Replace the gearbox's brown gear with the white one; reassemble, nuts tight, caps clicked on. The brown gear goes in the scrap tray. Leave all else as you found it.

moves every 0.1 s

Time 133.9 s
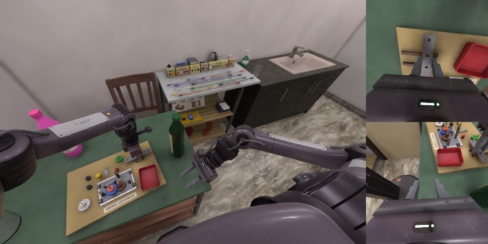C547 R501646303429564471462500592040e612581285 L443662340500600500547500412025e416559280

hold
hold
hold
L499499498
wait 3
L500499498500501500515
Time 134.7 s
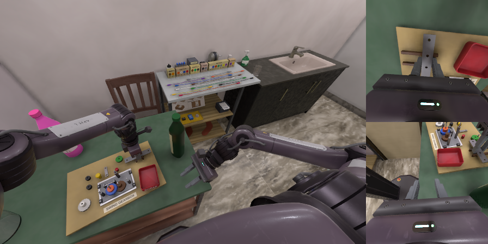C547 R501646303429564471462500592040e612581285 L443662340500600500547500412025e415559279

hold
hold
hold
hold
L499500499
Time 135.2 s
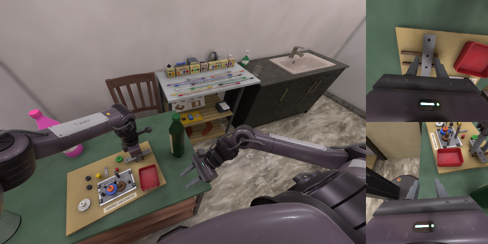C547 R501646303429564471462500592040e612581285 L443662340500600500546500411040e415559280

L499495499
L500487499
L498475496500501500497
L496464490500504500500
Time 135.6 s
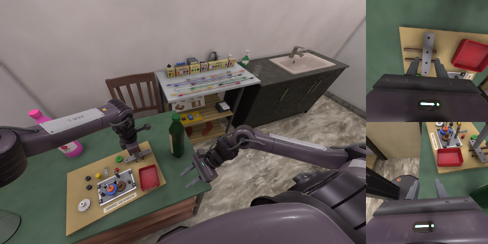C547 R501646303429564471462500592040e612581285 L443654339500600500545500411040e413555279

L492462480500510500500
L486468468500516500500
L482479460500520500500
L481491456499522499500
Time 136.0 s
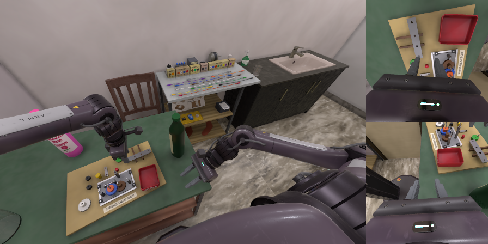C547 R501646303429564471462500592040e612581285 L437642326500600501521501402037e400545270

L480498454499523500500e471489472
L479501453500523500500e472489469
L481503456500522500500
L483509461499521500500
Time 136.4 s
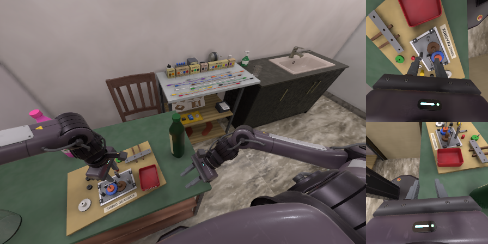C547 R501646303429564471462499592040e612581285 L428644307500600501486501401037e387541257

L487515470499518500500
L491519480500512500500
L496518489500506500500
L498512495
